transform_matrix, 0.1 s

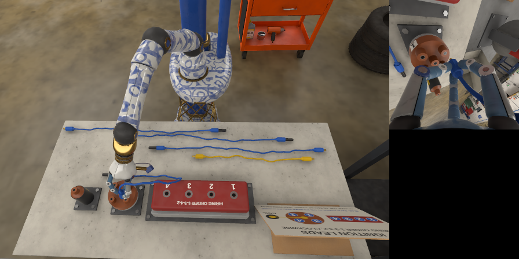R 730 -236 187, 51 -20 -84, 76 -35 55, 16, tips 0 -13 145, 17 8 146, -14 7 145. Base. Camera 965 66 1014, -52 -5 -85, -3 100 -3
matrix: 0.407 0.759 0.508 0.730 0.913 -0.355 -0.201 -0.236 0.028 0.546 -0.838 0.187; gripper: 0.016; thumb: 0.000 -0.013 0.145; index: 0.017 0.008 0.146; middle: -0.014 0.007 0.145
base: 0.000 0.000 0.000

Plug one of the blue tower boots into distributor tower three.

matrix: 0.396 0.756 0.521 0.731 0.917 -0.360 -0.174 -0.236 0.056 0.547 -0.835 0.183; gripper: 0.001; thumb: 0.000 -0.003 0.140; index: -0.003 -0.001 0.135; middle: 0.003 -0.001 0.136
